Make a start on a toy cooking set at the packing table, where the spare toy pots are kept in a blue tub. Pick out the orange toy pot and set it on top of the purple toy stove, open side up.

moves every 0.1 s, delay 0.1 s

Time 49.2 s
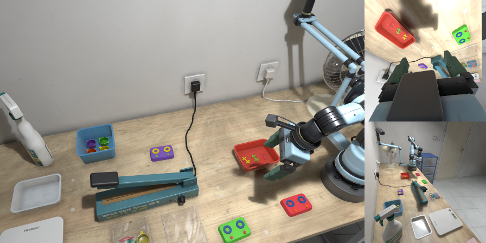C545 R561650361468593520481515403094

hold
R497501502499503501500
R493502505497506503500
R487504509493513505500
R481506514489519508497
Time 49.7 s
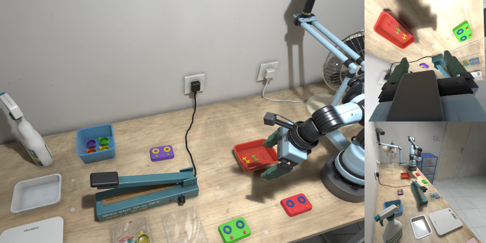C545 R559650362467592520477513403094

R476508518487524510500
R473509520485526511497
R471509521483528511500
R470509522482529511497
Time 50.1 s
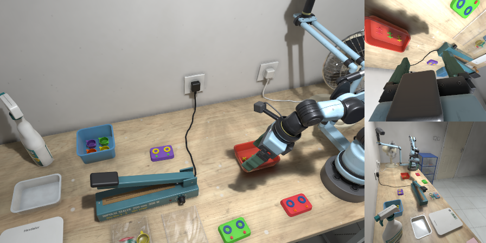C545 R551653368462591515450493414088

R471509522482528510500
R471509521482527510497
R471509521481527509500
R470509521480528509497
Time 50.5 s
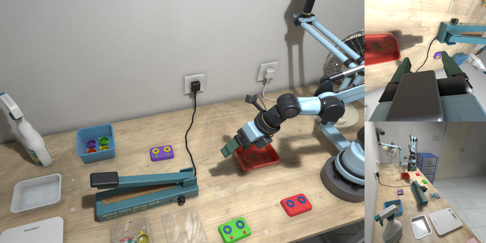C545 R538657378453588508423463448082

R470509522479527508500
R470509521478527508497
R471510520478526507500
R470510519478526506500
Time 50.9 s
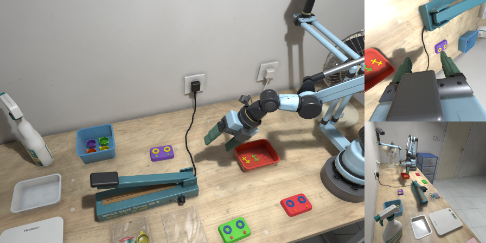C545 R526661386445584502417445493076

R470511518477525506500
R469512517476525506500
R468514516476525505500
R468515514476524505500
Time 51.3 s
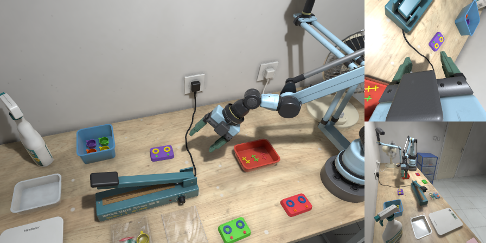C545 R516665392439579496424443533076

R467516513475524504500
R466517511474523504500
R465518509473523503500
R465519508473522503500
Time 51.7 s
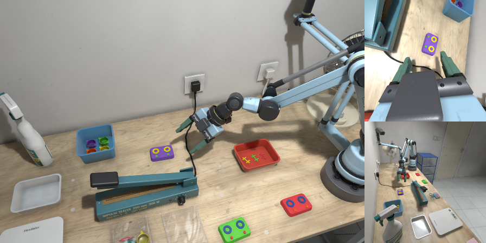C545 R501672398432573491448461576076

R466519506474521502500
R468519504476519502500
R474516502480515502500
R481512501485511501500
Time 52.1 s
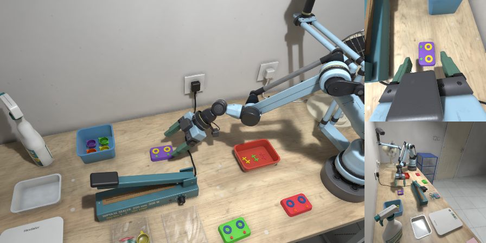C545 R488680400427567486472490596076

R489506501491506501500
hold
hold
R501501500
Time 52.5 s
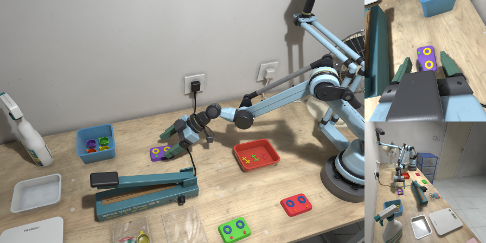C545 R484682400425564484480500598076

R503507500
R504513501501500499500
R504517501
R502516501
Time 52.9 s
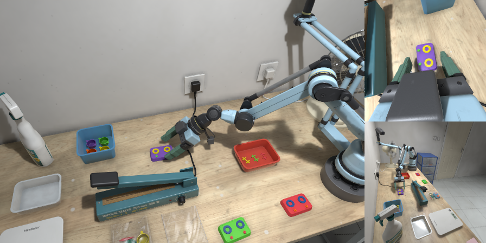C545 R485685400425565485480500598076

R501510500
hold
hold
R500500500500500500475
hold
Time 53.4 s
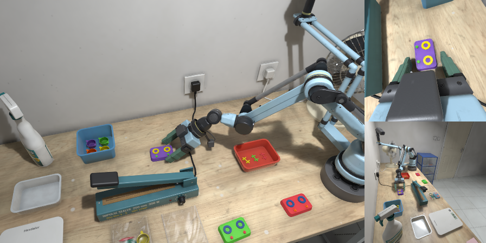C545 R485689400425565485480500598076

hold
hold
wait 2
R500499500
R500492500
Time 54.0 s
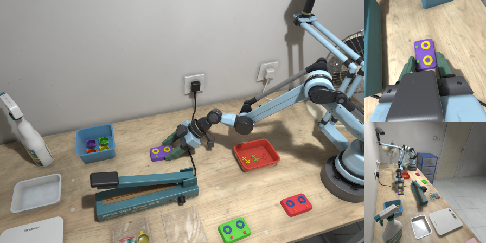C545 R485689400425565485480500598055

R500485500
R500481500
R500482500
R500489500
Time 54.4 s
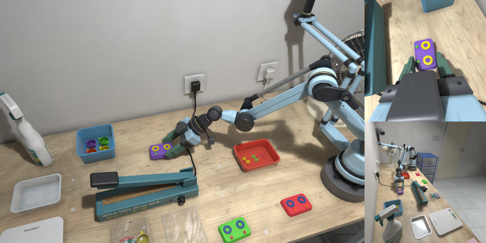C545 R485684400425565485480500598055

R500496500
hold
hold
R497498500497503500492
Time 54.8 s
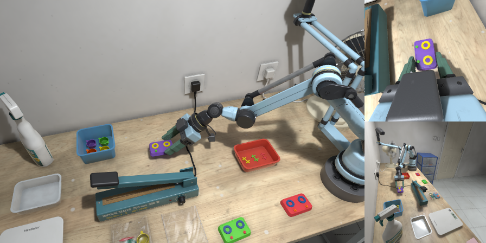C545 R485681400425565485480500598055

R495495500493508500500
R491491501487513500500
R488489501483517500500
R485487502479521501500
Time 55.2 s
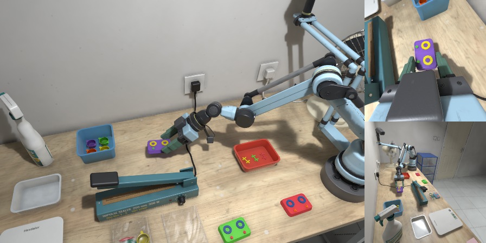C545 R483679401424564486489508599055

R484485501477523501500
R483484502476524502500
R483484502475524502500
R483486502474523503500
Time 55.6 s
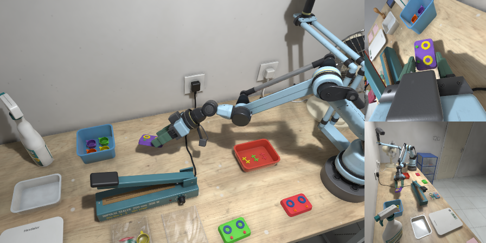C545 R477674401420559491517537591055

R483487501474522503500
R483487502473522504500
R483488502473521504500
R483489502473521505500
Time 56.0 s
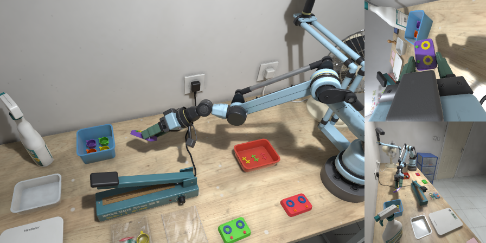C545 R470668402415553497541569559055

R482490502473520505500
R482491502473520506500
R482491502472519506500
R482492501471519506500
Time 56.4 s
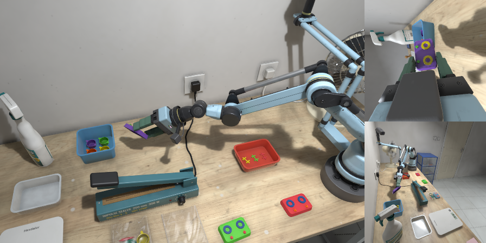C545 R463664403412547502546587518055

R482493502471518507500
R482495502471518507500
R481496502471517508500
R481497501470516508500
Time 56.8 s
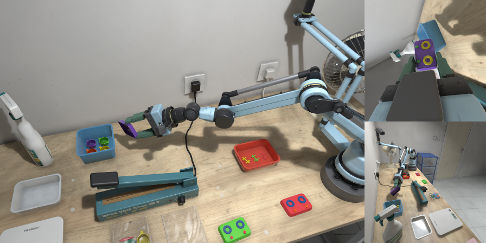C545 R456661404409541507538589473055

R481497502470516509500
R481498502470515509500
R481499502471514509500
R482500501472512509500
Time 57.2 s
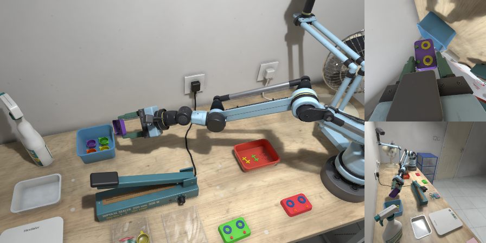C545 R448661404406534511518573434055

R484500501475511508500
R488500501481508506500
R492500501487506505500
R496500501493503503500
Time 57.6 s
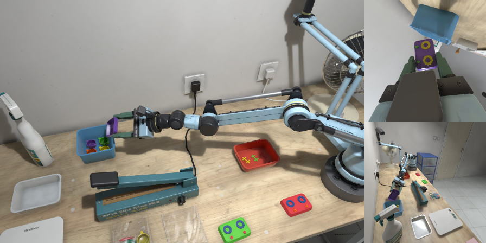C545 R442661405405528514502550413055

hold
hold
hold
R501507500
R501514500500500499500
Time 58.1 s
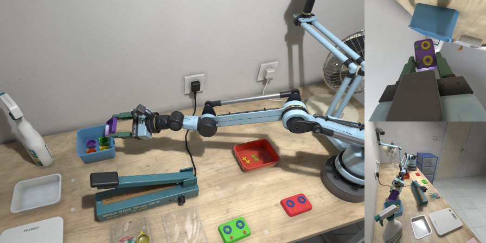C545 R441661405405527515500547411055

R503516501
R506513502
R510508504
R512504505
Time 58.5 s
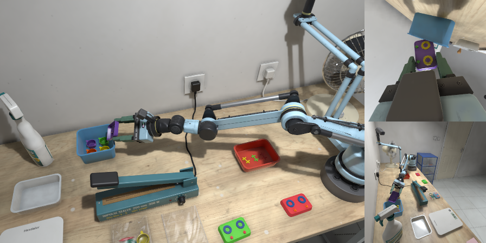C545 R443666405405528515500547411055

R513502506
R512501504
R508500502
hold
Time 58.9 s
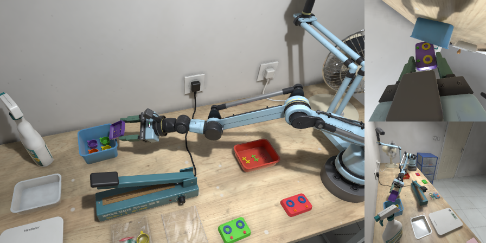C545 R447667407405528515500547411055

hold
hold
R495502503499500499500
R490505505498501499500
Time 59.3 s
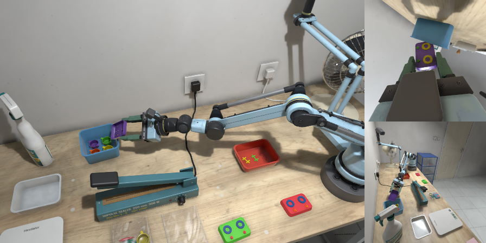C545 R448667407405528514500547411055

R488509508498501498500
R489511510498500496500
R498508512497498494500
R508505511496497493500
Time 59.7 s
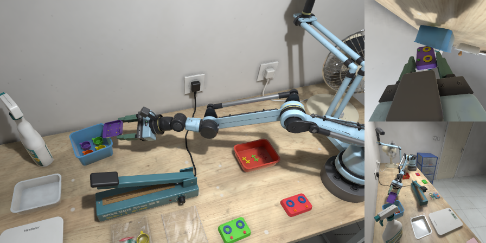C545 R444669410406530514500544410055

R514503510496496494504
R515502510496496494500
R518501510497497495500
R523500512497499496500
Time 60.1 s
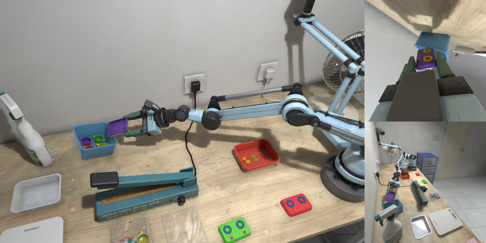C545 R448670414408538508508539408054

R527500512498500497500
R528500513499500497500
R524500510
R518500508500500498500
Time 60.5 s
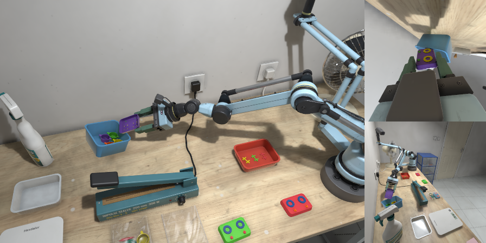C545 R459670419410543506511536407054

R510500505
hold
hold
hold
R497498498
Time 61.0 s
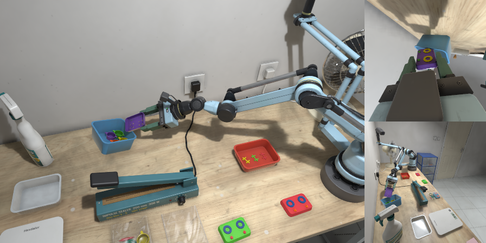C545 R463670421410544506512536407054

R494497496
R493496495
R493496495
R494494495
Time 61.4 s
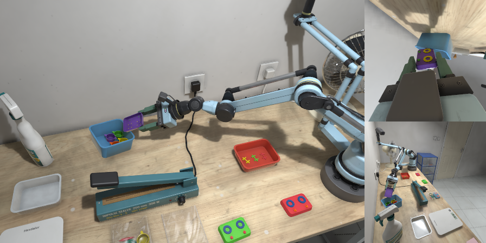C545 R461669420410544506512536407054

R495492497
R500485499502499500500
R504480501505497500500
R508484500513492498500
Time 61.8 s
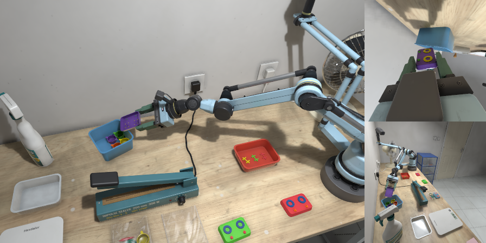C545 R460666418411544506512536408054

R509492499521487497500
R510498496526484496500
R510501496528482496500
R510502495529482496500
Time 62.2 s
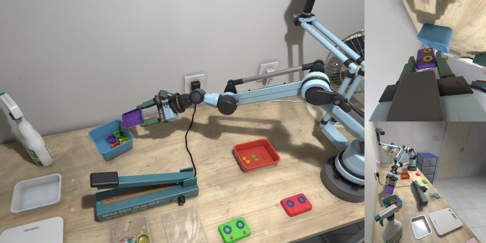C545 R463662418411546504526557422054

R510502495530481496500
R510502494530480496500
R509502495529480496500
R510502495528480497500
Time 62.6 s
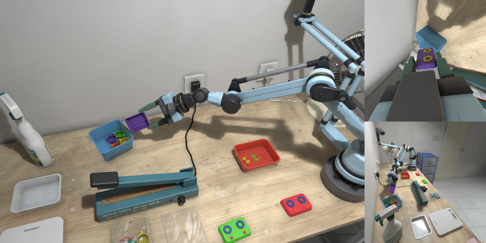C545 R467662416413550501545579459054

R510503494528479497500
R511504494528479498500
R511505494528479498500
R511505493528479499500
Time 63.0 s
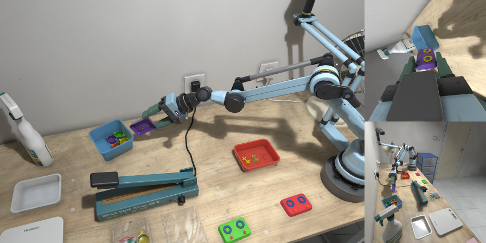C545 R471663413416554497554584505054

R511506493528478498500
R512507492527478499500
R512508492527478499500
R512509491527477500500
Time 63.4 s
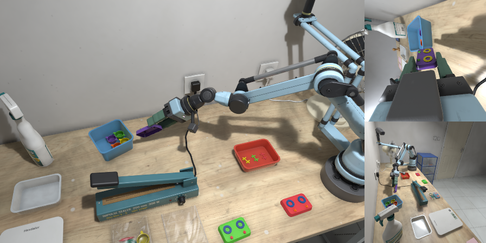C545 R475666411418557493547573550054

R513510491527477500500
R513510491526477500500
R513510491526477500500
R513511490526476501500
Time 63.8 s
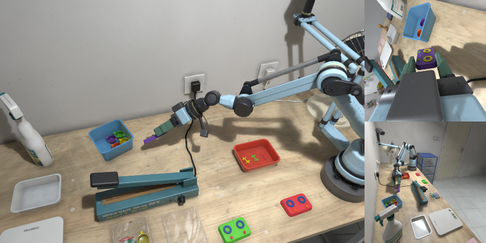C545 R480669407421560490526549583054

R513511490525476501500
R513511490524477501500
R511510491521480502500
R508508493516485502500
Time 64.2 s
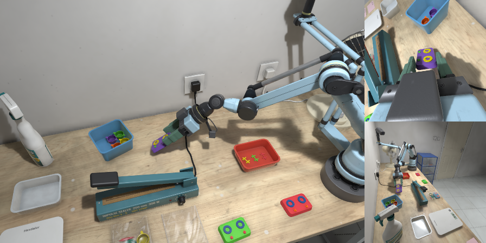C545 R486674404424563486496517598054

R505505495510489501500
R503502498506494500500
hold
hold
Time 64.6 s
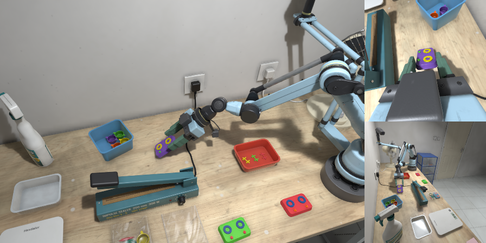C545 R488676401425564484479500598054

hold
R500505500
R502511500
R504516500499500500500
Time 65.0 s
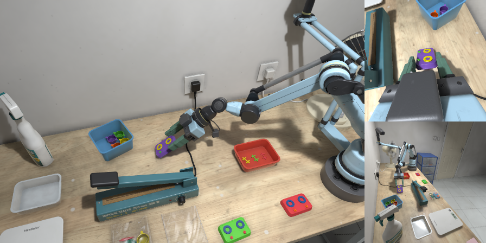C545 R488677401425564484480500598054

R507517501
R507518501
R506517501
R504517501
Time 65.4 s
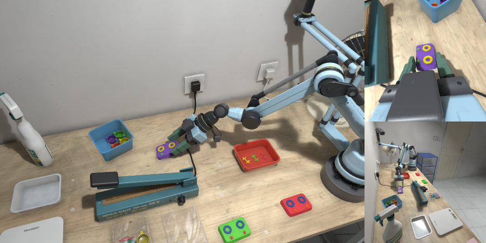C545 R491684402425564484480501598054

R503514501500500500514
R502510501
hold
hold
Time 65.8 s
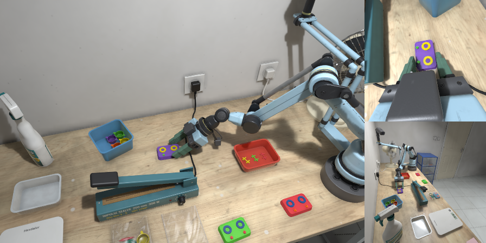C545 R491688402424563484479500598054

hold
R500500500500500499500
hold
hold
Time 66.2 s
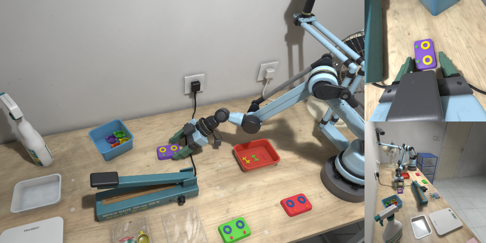C545 R492688402425564484480500598068

hold
R497492499
R493484499500500500512
R487473497
R482466496501499500520
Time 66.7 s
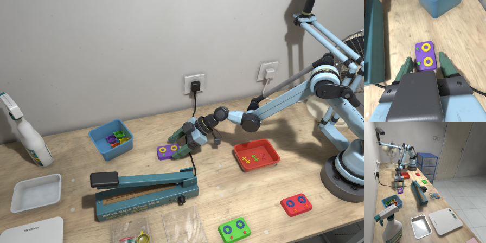C545 R491687402425564484479500598068

R472467493502496501500
R462473491503493502500
R454483489503490503500
R451490487504488503500
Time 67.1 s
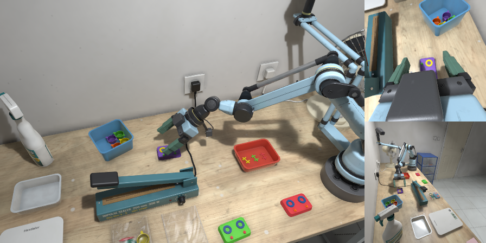C545 R482675400426564483476499597088

R451495487504487504500
R455497488504488504500
R466498491503491504500
R477499493502494503500
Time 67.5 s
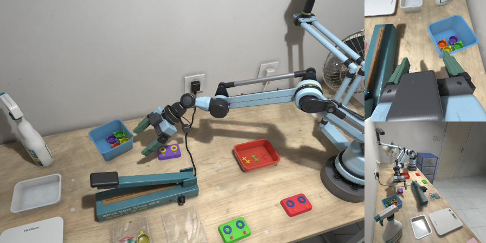C545 R462671395427563473460492591088

R488500497
R495500499
hold
hold
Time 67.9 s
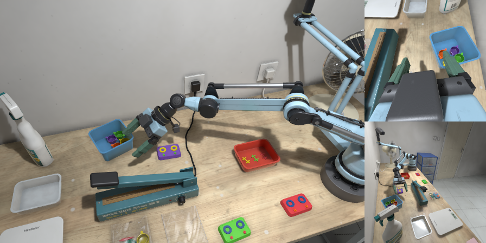C545 R456670393427561470455489589088

hold
R498508500500500499506
R495515499501501499500
R494518498501501499500
R495516498
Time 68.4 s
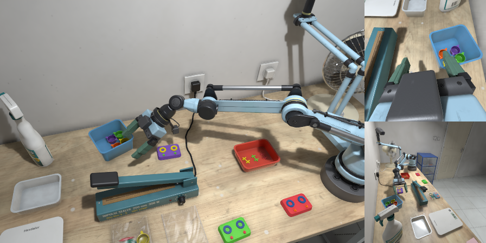C545 R455673393427562471455489589088

R498511499
hold
R500501500
R500500500500500500460
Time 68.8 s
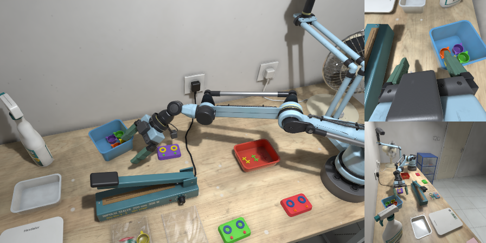C545 R454677392427562472456489589094

R500500500500500500460
R500500500500500500460
hold
R500500500500500500460
